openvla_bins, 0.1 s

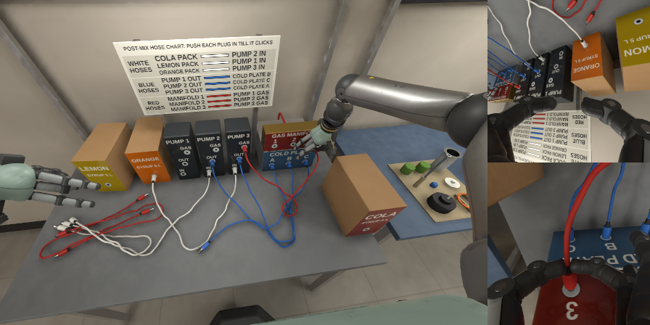R 293 -47 817, -1 51 86, -99 11 -8, 2, tips 0 -12 129, 23 77 145, 0 8 131, -23 77 145. L -439 42 506, 32 6 95, -88 -34 32, 26, tips 0 23 129, 23 -102 129, 0 -21 130, -23 -103 129. Base. Camera 737, 0 -67 -74

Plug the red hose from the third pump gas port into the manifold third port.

127 126 130 129 127 129 0 128 130 127 128 128 128 128 126 126 128 128 128 128 128 128 128 128 128 52 128 128 128 128 128 128 128 128 128 128 128 128 128 128 128
